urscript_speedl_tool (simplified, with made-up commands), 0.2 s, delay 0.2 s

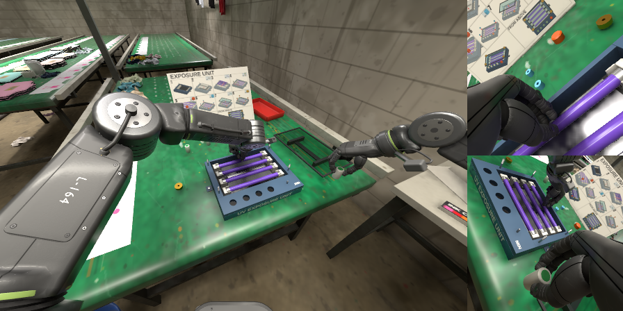R 312 341 312, 0 100 0, -78 0 62, 13, tips 12 26 104, 20 52 105, 6 52 105, -8 36 47, -18 35 43. L 30 429 466, 0 100 1, 37 1 -93, 3, tips 13 -31 105, 20 -47 105, 5 -47 105, -8 -34 55, -18 -33 50. Base. Head 0 42. Camera 471, 0 67 74, 100 0 0

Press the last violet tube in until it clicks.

right: speedl(in_tool([0.005, -0.004, -0.003, 0.00, 0.00, 0.00]), a=5)
right: rq_move(255)
right: set_thumb([0.000, 0.000, 0.000])
right: set_index([0.000, 0.000, 0.000])
right: set_middle([0.000, 0.000, 0.000])
right: set_ring([0.000, 0.000, 0.000])
right: set_little([0.000, 0.000, 0.000])
left: speedl(in_tool([-0.003, 0.004, -0.006, 0.00, 0.00, 0.00]), a=5)
left: rq_move(246)
left: set_thumb([0.000, 0.000, 0.000])
left: set_index([0.000, 0.000, 0.000])
left: set_middle([0.000, 0.000, 0.000])
left: set_ring([0.000, 0.000, 0.000])
left: set_little([0.000, 0.000, 0.000])
set_base([0.000, 0.000, 0.00])
set_head([0.00, 0.00])
